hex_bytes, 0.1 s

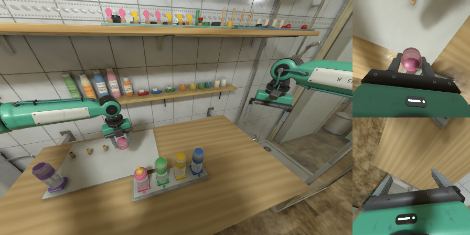R 377 291 427, 0 100 0, -87 0 49, 110. L -267 428 418, -1 100 0, 86 0 52, 53. Base. Camera 1459, 0 55 83, 100 0 0

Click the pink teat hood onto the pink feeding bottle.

8008008008008008000006E682F7858008008009D8800800800
